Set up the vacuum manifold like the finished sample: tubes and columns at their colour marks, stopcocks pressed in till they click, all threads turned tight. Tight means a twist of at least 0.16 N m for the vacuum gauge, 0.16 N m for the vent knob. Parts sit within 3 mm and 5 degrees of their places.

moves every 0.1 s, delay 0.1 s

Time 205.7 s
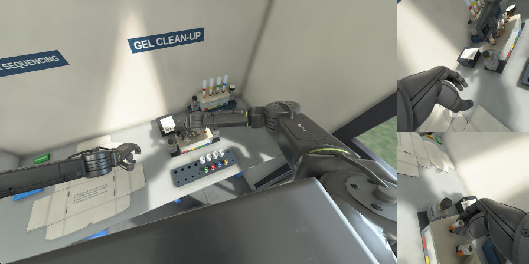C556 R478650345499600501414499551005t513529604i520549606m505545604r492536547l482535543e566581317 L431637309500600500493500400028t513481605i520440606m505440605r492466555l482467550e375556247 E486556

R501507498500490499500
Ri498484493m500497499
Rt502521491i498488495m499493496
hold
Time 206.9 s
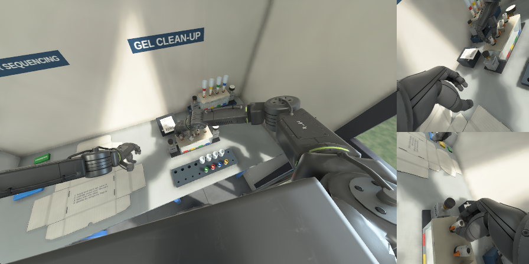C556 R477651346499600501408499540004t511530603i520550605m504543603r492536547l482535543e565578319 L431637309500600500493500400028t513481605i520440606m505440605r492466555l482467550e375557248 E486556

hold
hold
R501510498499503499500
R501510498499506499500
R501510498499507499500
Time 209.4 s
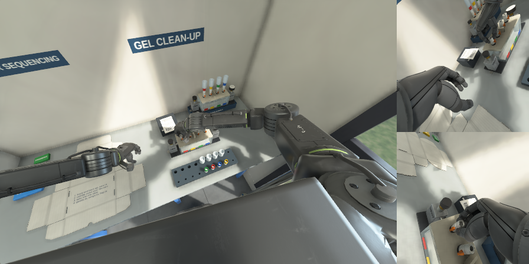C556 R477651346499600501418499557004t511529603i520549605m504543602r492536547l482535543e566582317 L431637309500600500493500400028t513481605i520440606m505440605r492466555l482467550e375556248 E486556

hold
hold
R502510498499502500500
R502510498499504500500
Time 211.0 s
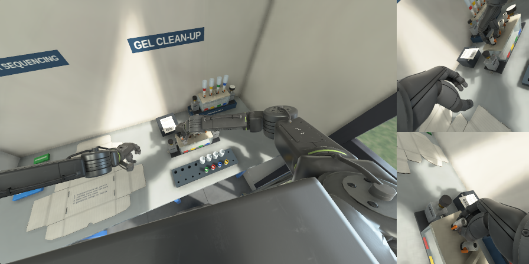C556 R478653345500600500423500563000t508533602i520551606m504540601r492536547l482535543e566584315 L431637309500600500493500400028t513481605i520440606m505440605r492466555l482467550e375556247 E486556

L500500499
hold
hold
hold
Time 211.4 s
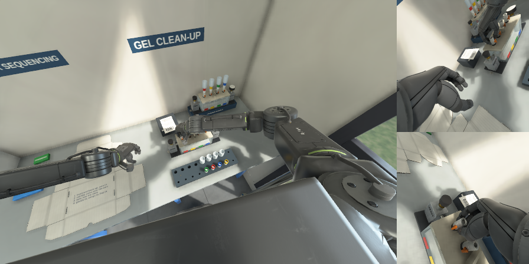C556 R478653345500600501423499564000t508533602i521550606m504541602r492536547l482535543e566584315 L431637309500600500493500400028t513481605i520440606m505440605r492466555l482467550e375557247 E486556

R501505498500502500500t508514495i497488496m500499499
R501503498500503500500t508512496
R501502498500505500500t508511497i497489497m501500500
R500501499500505499500t508510497
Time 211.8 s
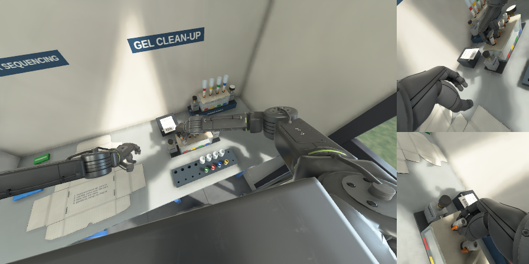C556 R478653345499600501424499565001t508533602i520550606m504541602r492536547l482535543e566585315 L431637309500600500493500400028t513481605i520440606m505440605r492466555l482467550e375557247 E486556

R500502499500504499500t508510497
Rt508509497i498490496
Rm500501500
hold
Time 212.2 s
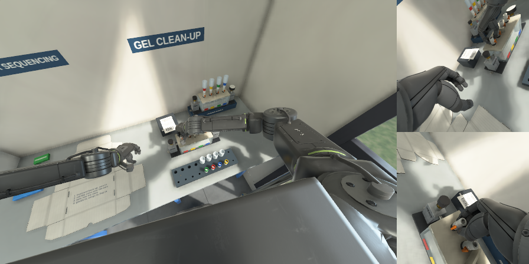C556 R478653345500600501427499568001t509532603i520550606m505541602r492536547l482535543e566585315 L431637309500600500493500400028t513481605i520440606m505440605r492466555l482467550e375557246 E486556

hold
Rt508509498
R501501498t504505499i499495499
R501499499t500501500i500500501
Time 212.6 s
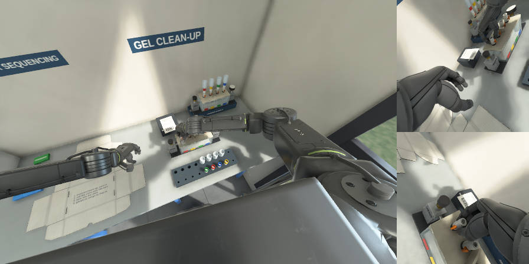C556 R478653345500600501427500568002t509531603i520550606m505542602r492536547l482535543e566585315 L431637309500600500493500400028t513481605i520440606m505440605r492466555l482467550e375557246 E486556

R500499499500500500500t500499500i500501500m500501500
R500499499t500498500i500501499m500502500
Rt501498500i500502499m500503500 L501499499
Rt501497500i500503500m500504501
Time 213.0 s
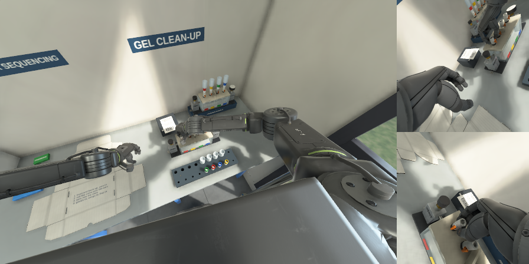C556 R479652345500600501427500568006t508529603i520552606m505543602r492536547l482535543e567585314 L431637308500600500493500400028t513481605i520440606m505440605r492466555l482467550e375556246 E486556

R501495499500498500500t502493500i500505500m501512502r500500502l500500502
R501487498499495500500t504491501m500514503r500499503l500499502
R501480498499492500500t503494501i500502500r500498506l500498505
R500478497500490500500t502498501m500504501l500499503
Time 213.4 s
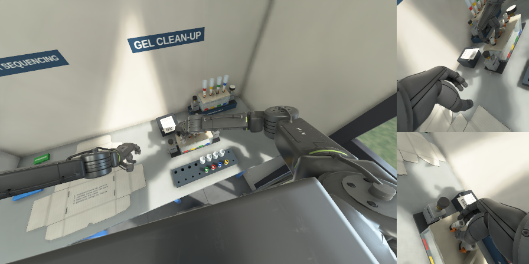C556 R479649345500600500424500564023t512521604i520557606m505557605r492535550l482534545e568583316 L431636308500600500493500400028t513481605i520440606m505440605r492466555l482467550e375556246 E486556

R500482498500491500500r500500503
R500489498m500499500r500500502l500500501
Rr500500502l500500501
hold
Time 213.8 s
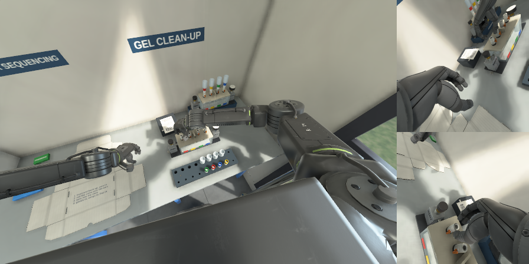C556 R478645344500600500419500558023t512521604i520557606m506557605r492534554l482533548e569580317 L431636308500600500493500400028t513481605i520440606m505440605r492466555l482467550e375556246 E486556

Rl501500501
Rr500500501l501500502
R501500499500498500500
R501505500500492500500
R500510500500485500500e495492505
R500513500500481501500e494489506
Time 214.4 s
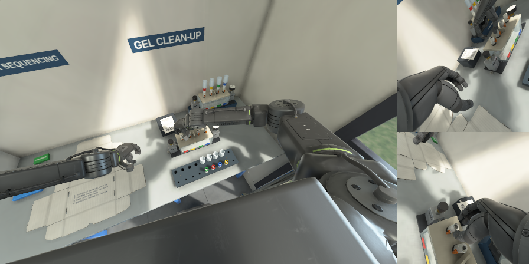C556 R478645344500600500417500556022t512522605i520557606m505557605r492534555l482533550e569579317 L431636308500600500493500400028t513481605i520440606m505440605r492466555l482467550e375556246 E486556

R500513500500480501500e492489506
R501509500500486501500
hold
R501501499500498500500
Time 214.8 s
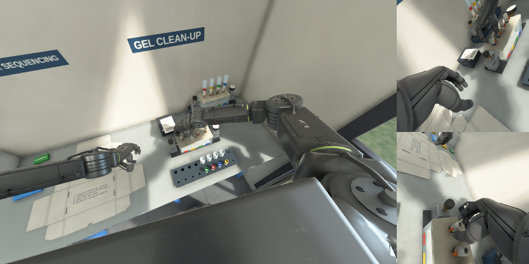C556 R478649345500600500407500536022t512522605i520557606m505557605r492534556l482533550e567576319 L431637308500600500493500400028t513481605i520440606m505440605r492466555l482467550e375556246 E486556

hold
hold
Rt501503500i500495499m500498500
R500499499t501505500i500493499m500496500
Rt500505500i500494500m500496500
